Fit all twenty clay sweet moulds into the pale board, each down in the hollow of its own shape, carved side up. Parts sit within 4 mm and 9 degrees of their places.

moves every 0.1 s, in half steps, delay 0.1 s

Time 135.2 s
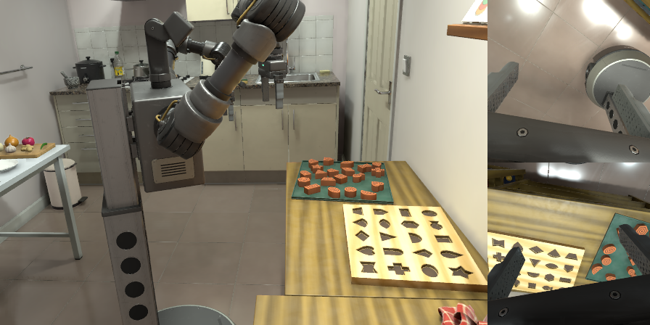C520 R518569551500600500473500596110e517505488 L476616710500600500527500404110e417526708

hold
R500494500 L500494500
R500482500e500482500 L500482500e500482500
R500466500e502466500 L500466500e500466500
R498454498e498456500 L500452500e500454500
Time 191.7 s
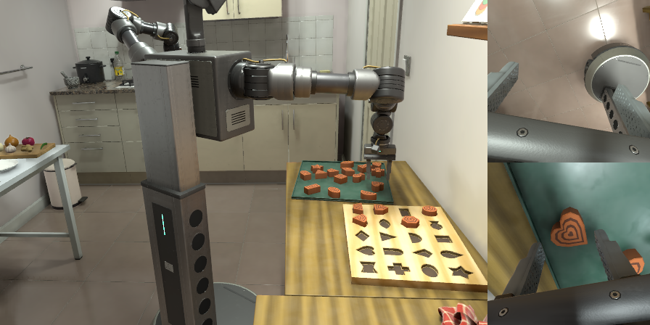C520 R619658609500600500403500526059e604560557 L411594753500600500576500435110e363505719

R501514498
R501526498
R500530500
R500526500
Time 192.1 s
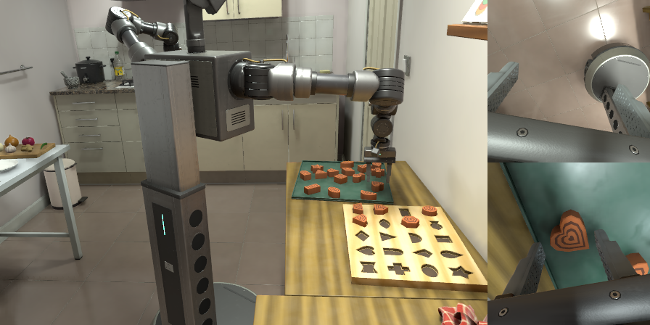C520 R619661609500600500403500526059e604562558 L411594753500600500576500435110e363505719

R502516501
R500508500
hold
hold
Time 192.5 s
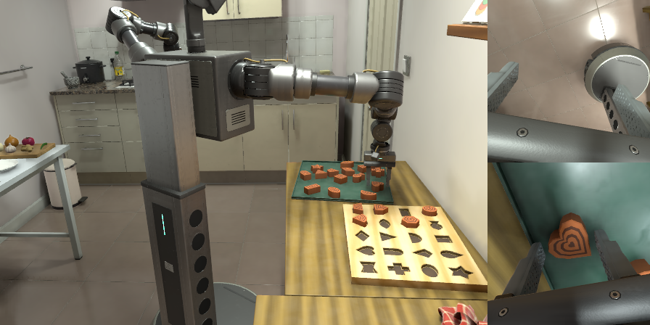C520 R619665609500600500403500526059e604564559 L411594753500600500576500435110e363505719

R500500500500500500477
hold
hold
hold
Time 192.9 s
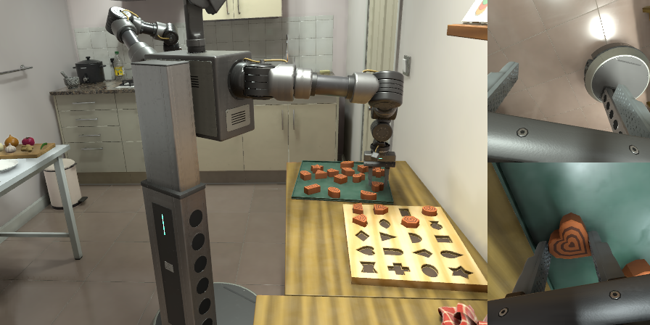C520 R619665609500600500403500526044e604564559 L411594753500600500576500435110e363505719

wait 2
R500486500500500500490
R500470500
R500456500
R497450497e500468489
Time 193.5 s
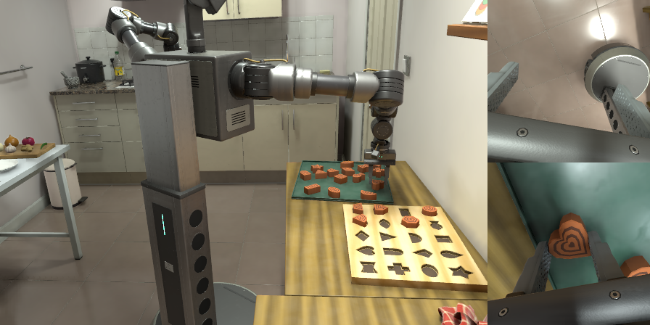C520 R619662609500600500403500526044e604563558 L411594753500600500576500435110e363505719

R494456484500498500500e500474480
R488468468500494500500e494482460
R479480445500488500500
R472484424500482500500
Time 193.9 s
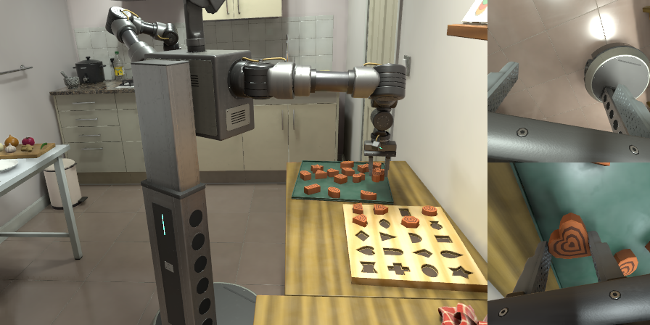C520 R618653606500600500403500524043e604558553 L411594753500600500576500435110e363504719

R466492408499480502500
R462496402499478502500
R460498399500476500500
R460498397500476500500
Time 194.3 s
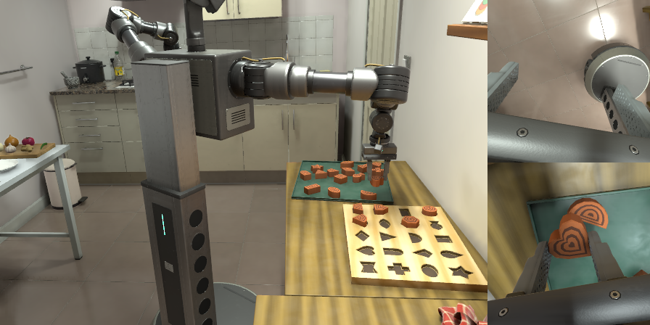C520 R611651588500600500400500509043e598557534 L411594753500600500576500435110e363504719

R460500397499476502500
R460500397499476502500
R460500397500476500500e429500409
R460500397500476500500e421504412
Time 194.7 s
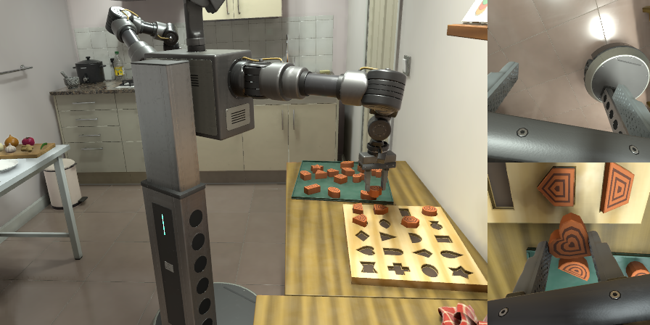C520 R603651566500600500400500491043e587556513 L411594753500600500576500435110e363504719

R460500397500476500500e417502417
R460498397500476500500e411498423
R461500395498476499500e408498431
R462500398498476499500e407498439
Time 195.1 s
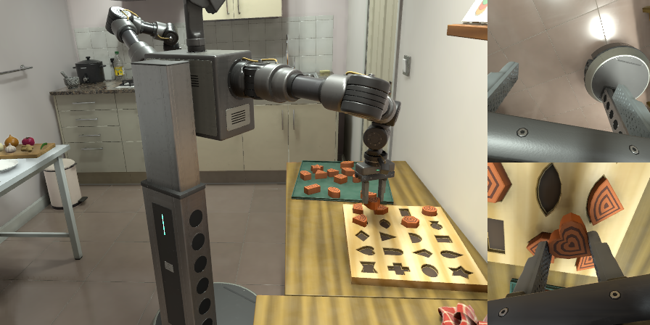C520 R594651543500600500404500474043e568556495 L411594753500600500576500435110e363504719

R462500398500476500500
R460498397500476500500
R460500397498476499500e409486459
R461504400498476499500e413488468
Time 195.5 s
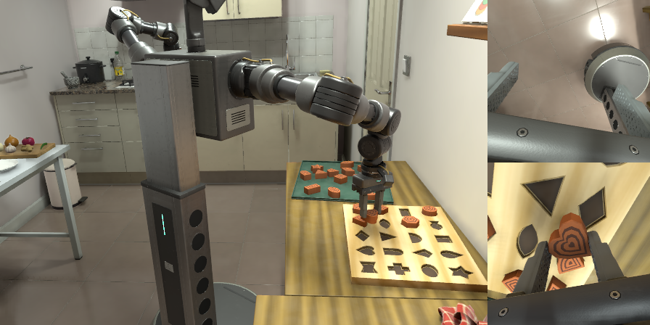C520 R586651521500600500410500457043e548554483 L411594753500600500576500435110e363504719

R466508413500478500500e429490477
R474512430499482502500e448494484
R484516453499488502500
R490518474500492500500
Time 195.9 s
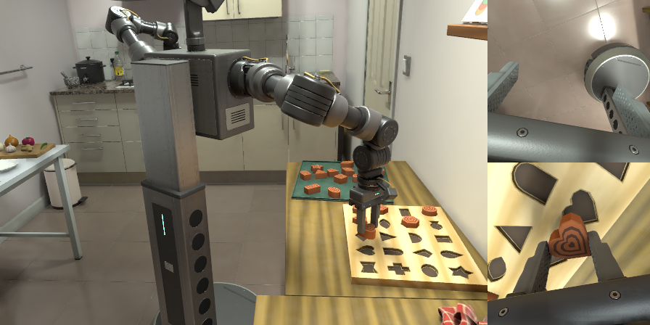C520 R579652503500600500418500443043e533553478 L411594753500600500576500435110e363504719

R495510487
hold
hold
hold
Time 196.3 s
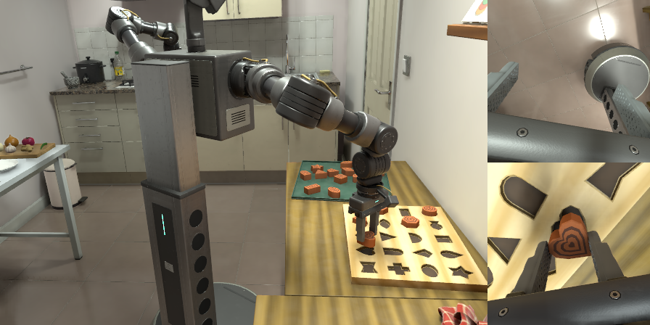C520 R578655499500600500420500440043e531553477 L411594753500600500576500435110e363504719

R500514500
R500530500500498500500
R500532500
R500524500
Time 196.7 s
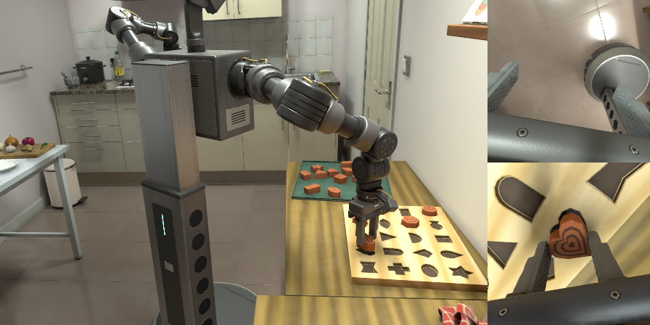C520 R577659499500600500420500440043e531555477 L411594753500600500576500435110e363504719

R500518500
R500512500
R500506500
hold
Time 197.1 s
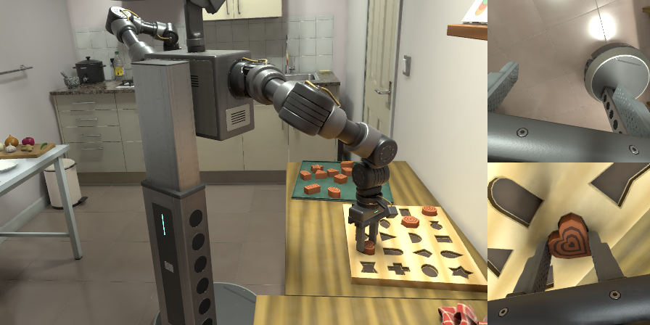C520 R578662499500600500420500440043e533557478 L411594753500600500576500435110e363504719

hold
hold
R499500502500500500510
hold
hold
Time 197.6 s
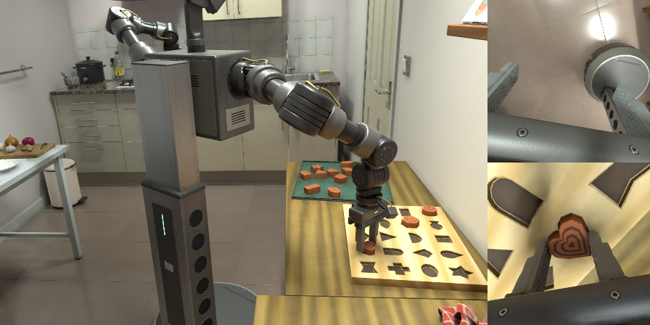C520 R578663499500600500420500440052e533558478 L411594753500600500576500435110e363504719

hold
R500488500
R500468500
R503456508e495478498
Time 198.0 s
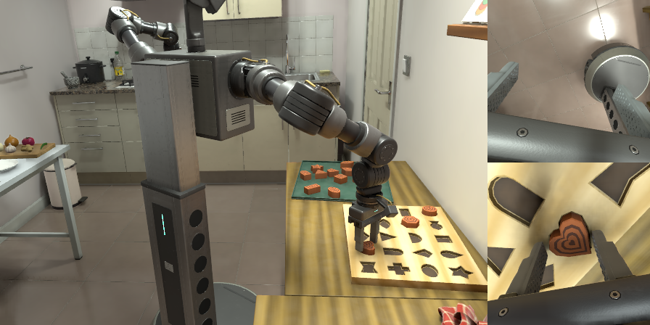C520 R578661499500600500420500440053e532557478 L411594753500600500576500435110e363504719

R507456523e504484500
R516464547e525490507 Le500498500
R526476569e549496513 Le501500498
R531486588500502500500e570506520
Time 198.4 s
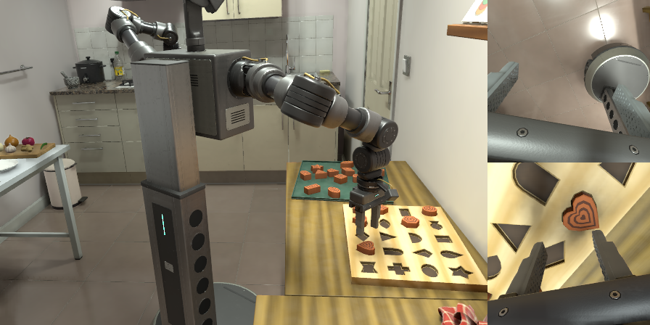C520 R580652506500600500420500440053e534553478 L411594753500600500576500435110e363504719

R533492602e584508528
R532496610e593508537
R527498612e599512548
R525498612500502500500e599514557
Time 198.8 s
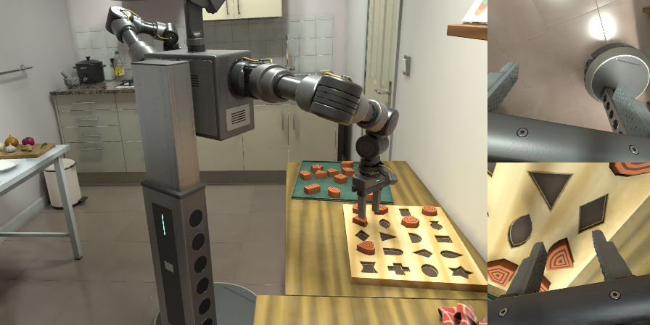C520 R587651528500600500420500440053e551554484 L411594753500600500576500435110e363504719

R523500611
R519500609
R516500612
R514500611502502501500
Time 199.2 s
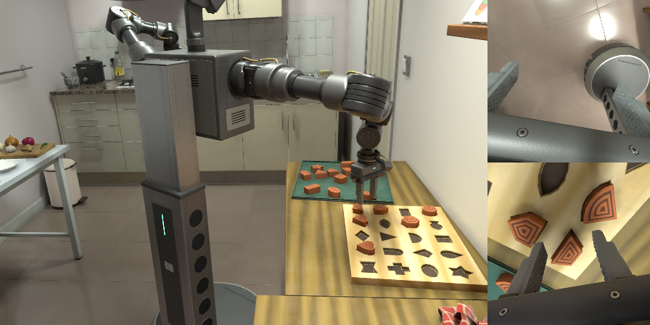C520 R591651552500600500419500441053e572556497 L411594753500600500576500435110e363504719

R510500610
R508500611500502500500
R505500612
R502500615
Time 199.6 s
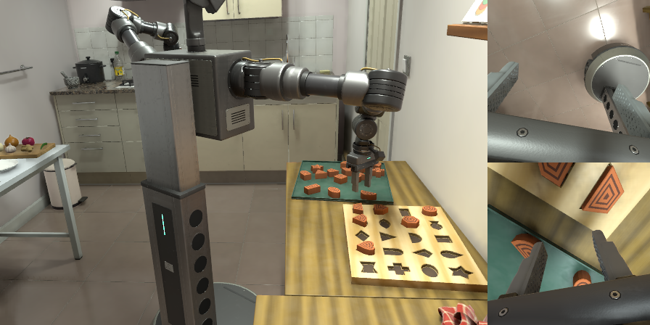C520 R593651576500600500418500442053e590557518 L411594753500600500576500435110e363504719

R497498615e554496616
R496498612500502500500e543498615
R494498611e534498616
R490502611
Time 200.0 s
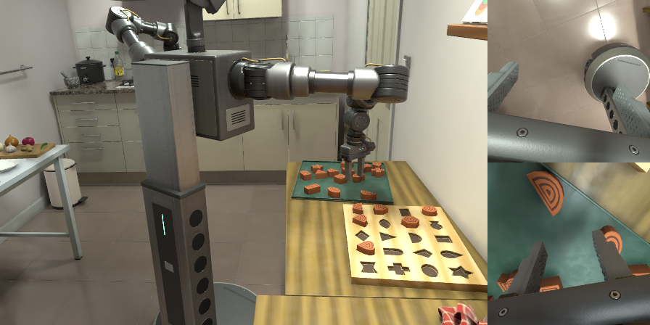C520 R593651600500600499418500443053e601557543 L411594753500600500576500435110e363504719

R486504614
R484510605
R484516589502502501500
R489522565
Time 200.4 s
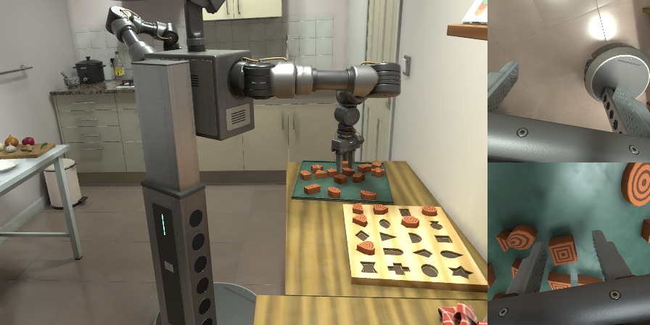C520 R590652623500600499418500443053e605558568 L411594753500600500576500435110e363504719

R494528539
R498526519
R499514506
hold
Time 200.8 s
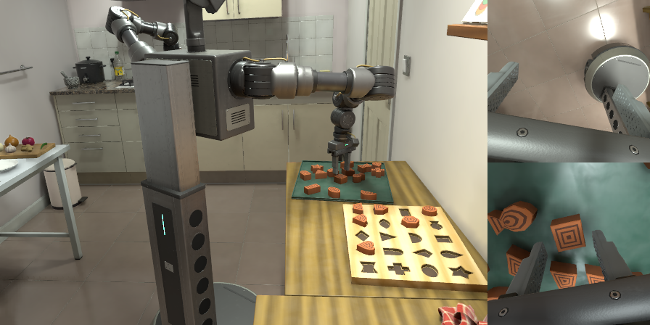C520 R589658631500600500417500444053e605562579 L411594753500600500576500435110e363504719

hold
hold
R500514500
R500528500
R500532500
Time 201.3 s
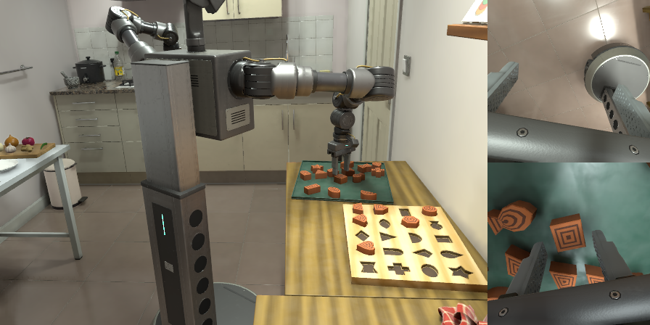C520 R589659631500600500417500444053e605563579 L411594753500600500576500435110e363504719

R500526500
R500516500
R501506498
R501502498
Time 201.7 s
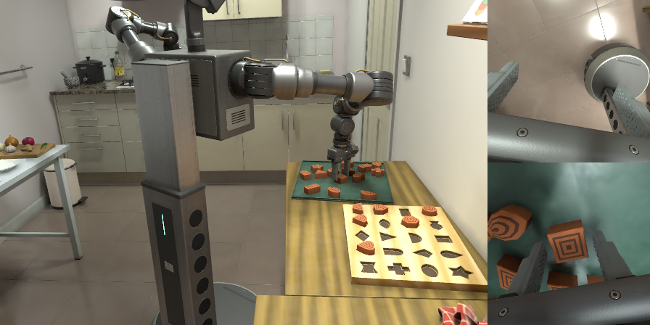C520 R589664631500600500417500444053e604567580 L411594753500600500576500435110e363504719

hold
hold
R500500500500500500475
hold
hold
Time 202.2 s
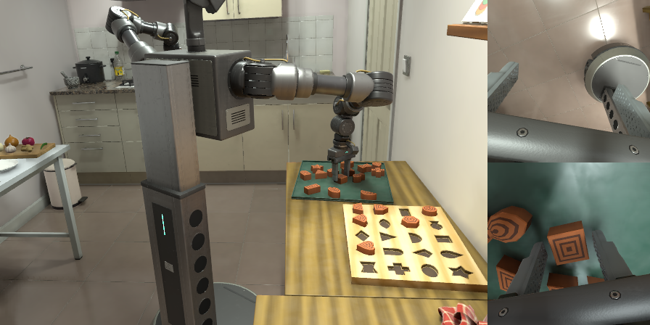C520 R589665631500600500417500444053e604567580 L411594753500600500576500435110e363504719

hold
hold
hold
hold
R500500500500500500490
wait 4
R500486500e502486501
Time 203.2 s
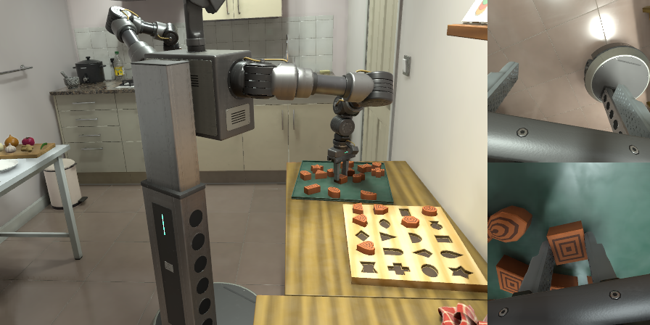C520 R589665631500600500417500444035e604567580 L411594753500600500576500435110e363504719

R500472500e503476497
R500456500
R499448497
R505454485500502500500
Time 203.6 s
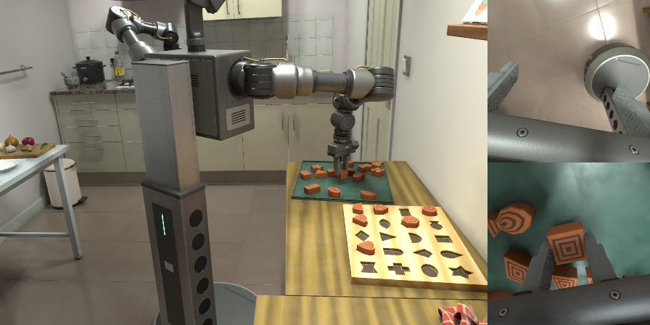C520 R589658631500600500417500444035e605563579 L411594753500600500576500435110e363504719

R512468468500504500500
R523480444500510500500
R530486423500514500500
R534492408500516500500
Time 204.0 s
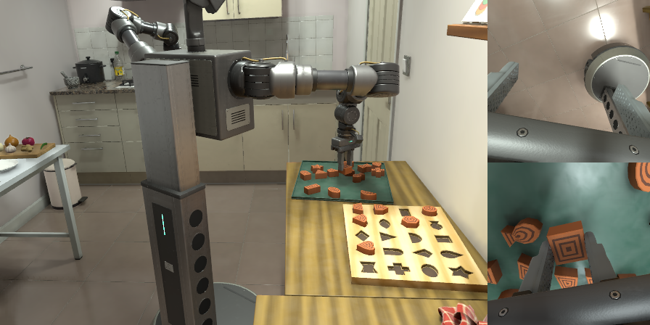C520 R592651622500600500414500448035e605559571 L411594753500600500576500435110e363504719

R538496401500518500500
R540498395498518499500
R539498397498518499500
R539500397500518500500
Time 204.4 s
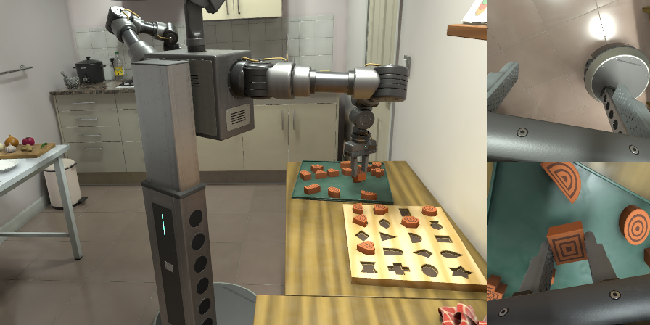C520 R600651601500600500408500460035e603558548 L411594753500600500576500435110e363504719

R540500395500518500500
R540500395500518500500
R539500397500518500500
R538500394498520499500
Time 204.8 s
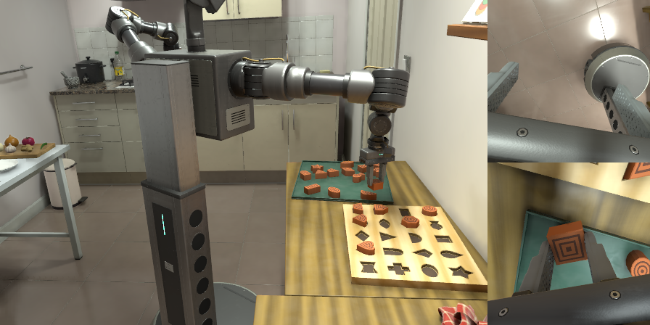C520 R609651578500600500404500472035e595557527 L411594753500600500576500435110e363504719

R539498397498520499500
R538498399500518500500
R539500397500518500500
R539500397498518499500e464502458
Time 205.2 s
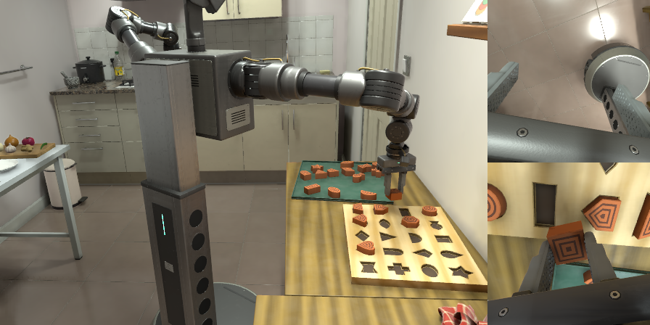C520 R617651556500600500401500486035e586556513 L411594753500600500576500435110e363504719

R540500395498518499500e468506464 Le501504498
R540498395500518500500
R540498395500518500500
R538502399498518499500
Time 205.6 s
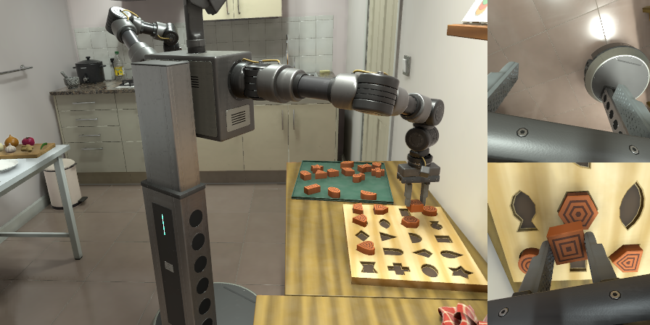C520 R626651534499600500400499500035e580557505 L411594753500600500576500435110e363505718

R538504401499520497500
R535508412499518497500
R527512429498514499500
R519514452498510499500
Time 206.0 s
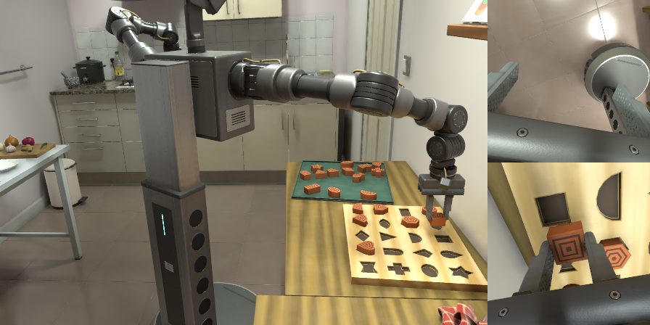C520 R634652513500600500401500513035e579556504 L411594753500600500576500435110e363505718

R510516472
R505512489500502500500
hold
hold
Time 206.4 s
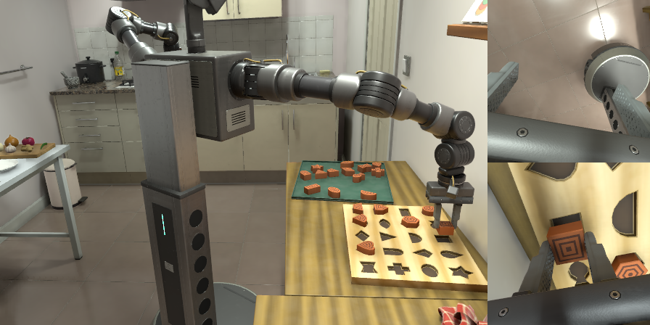C520 R636655508500600500401500517035e581557506 L411594753500600500576500435110e363505718

R500498500
R500500500
R500514500
R500528500
R500530500
R500524500
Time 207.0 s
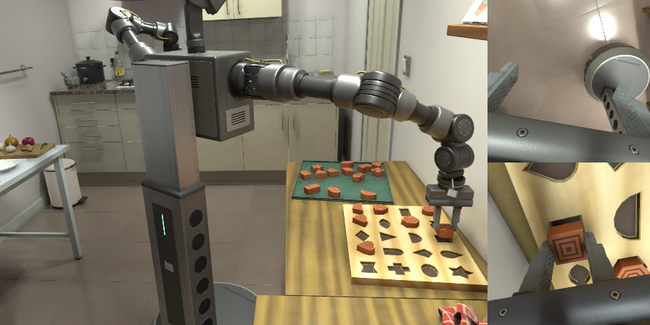C520 R636658508500600500401500517035e582557508 L411594753500600500576500435110e363505718

R498518499
R498512499
R500506500
hold
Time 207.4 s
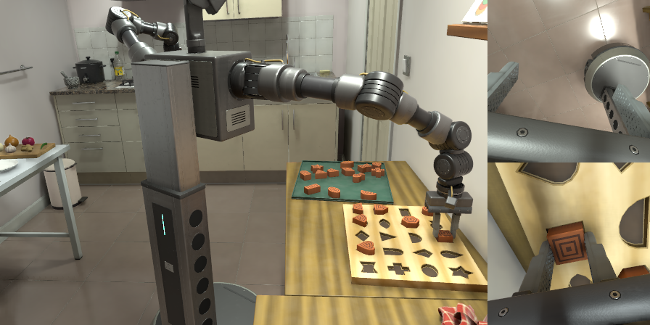C520 R636662508500600500401500517035e583558509 L411594753500600500576500435110e363505718

hold
hold
R498498499500500500511
hold
hold
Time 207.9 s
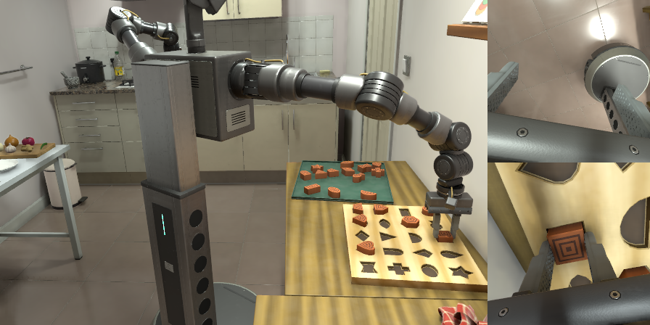C520 R636663508500600500401500517035e584558509 L411594753500600500576500435110e363505718

hold
R500490500
R500468500
R500456509
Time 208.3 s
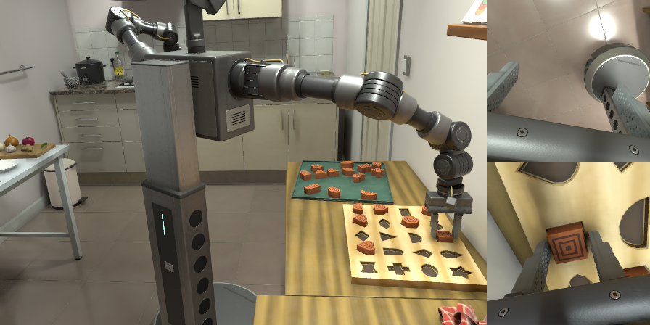C520 R636662508500600500401500517046e583558509 L411594753500600500576500435110e363505718

R498456525500502500500
R499464548500504500500
R500476570500506500500
R500486590500508500500
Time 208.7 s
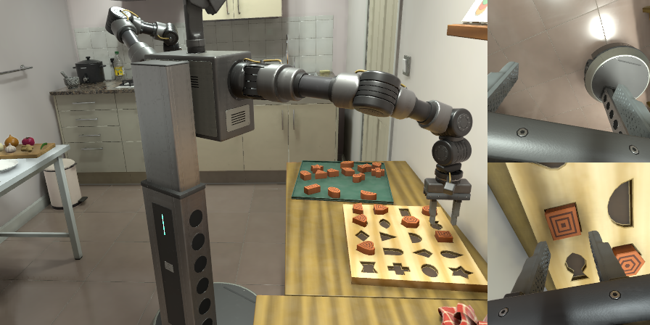C520 R635653513500600500402500518046e581556506 L411594753500600500576500435110e363505718

R498492602500508500500
R498496608500508500500
R499498611502508501500
R499500611501510503500
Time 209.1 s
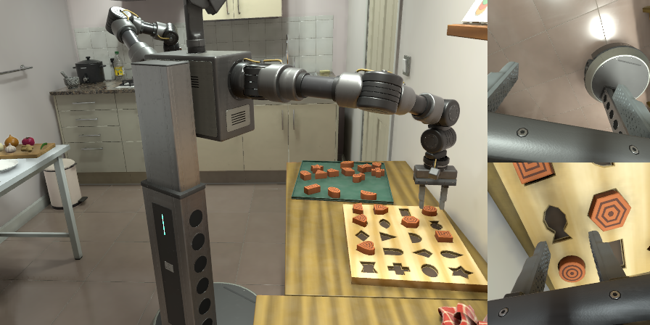C520 R635651534501600500403501524046e585557511 L411594753500600500576500435110e363505718

R498500608499510502500
R499500611500508500500
R498500608500508500500
R499500611502510501500e535502568
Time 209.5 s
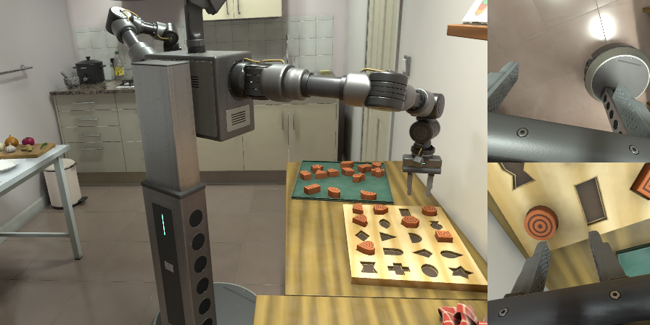C520 R635651557500600499405500531046e592558522 L411594753500600500576500435110e363505718

R500500609500510500500e533502574
R500498609500508500500e529504577
R498500608500508500500e526506579
R497500610500510500500e525502588
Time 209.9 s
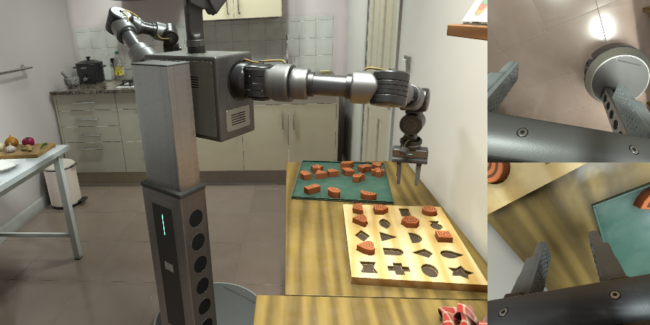C520 R635651581500600500407500537046e600559538 L411594753500600500576500435110e363505718

R497500610500510500500
R499500611500508500500
R500500609500508500500e511496599
R499500611501508498500e508492604
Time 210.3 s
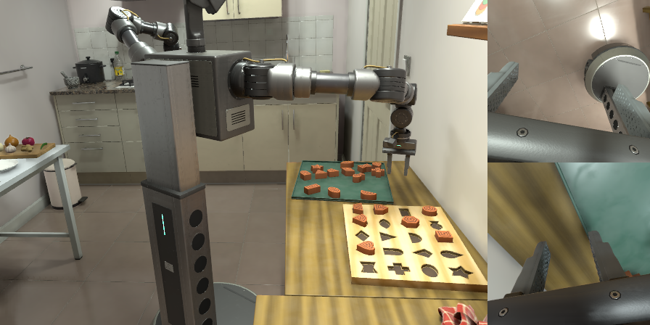C520 R634651605500600499410500543046e604560557 L411594753500600500576500435110e363504719

R500498609501508498500
R498498608502510501500e494498607
R497500610502510501500e488494615
R499500611500508500500
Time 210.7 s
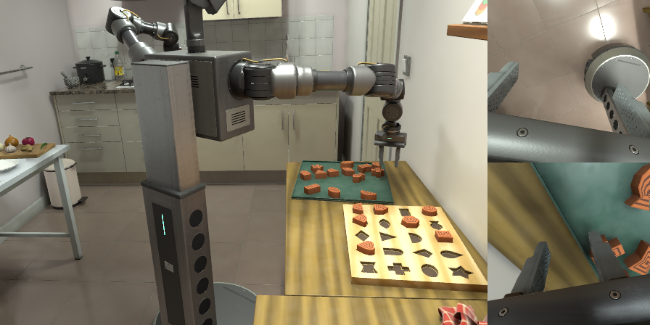C520 R634651628500600500413500549046e605559580 L411594753500600500576500435110e363505719

R500504607498508499500
R499510600501508498500
R499518587501508498500
R500524564500506500500
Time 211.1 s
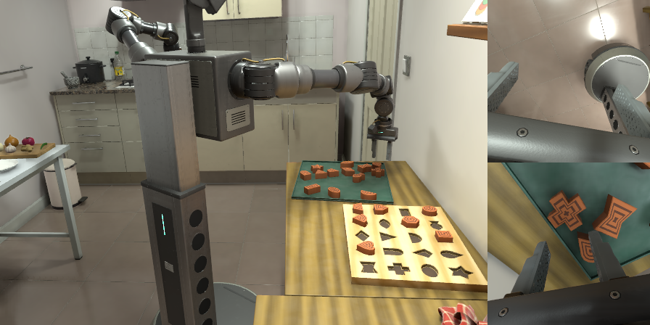C520 R634652651500600500416500555046e598562607 L411594753500600500576500435110e363505719

R501530538500504500500
R502524521
R503512508
hold
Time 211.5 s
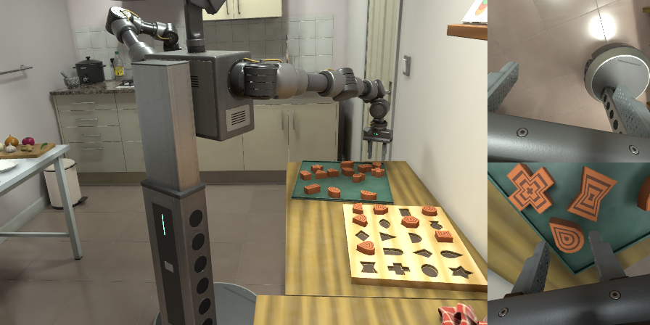C520 R633657661499600500418500557046e586570625 L411594753500600500576500435110e363505719

hold
hold
R500514500
R500528500501498498500
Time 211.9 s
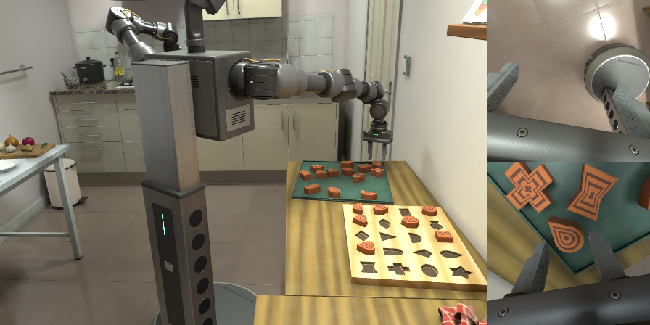C520 R634658661500600500418500557046e585571626 L411594753500600500576500435110e363505719

R501532498
R503526499
R500518500
R500508500
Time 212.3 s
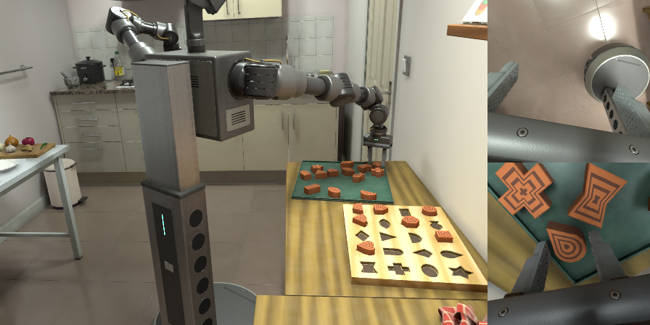C520 R634664661500600500418500557046e584575627 L411594753500600500576500435110e363505719

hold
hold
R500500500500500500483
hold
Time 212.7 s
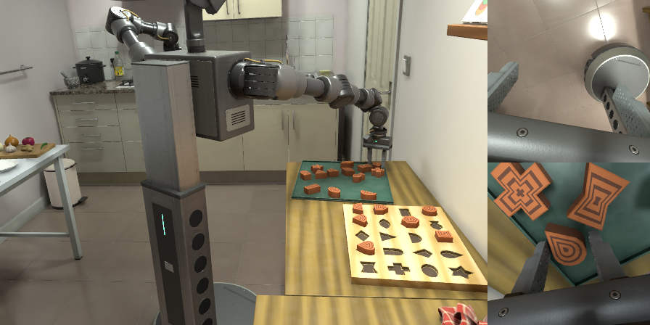C520 R634665661500600500418500557046e583576627 L411594753500600500576500435110e363505719

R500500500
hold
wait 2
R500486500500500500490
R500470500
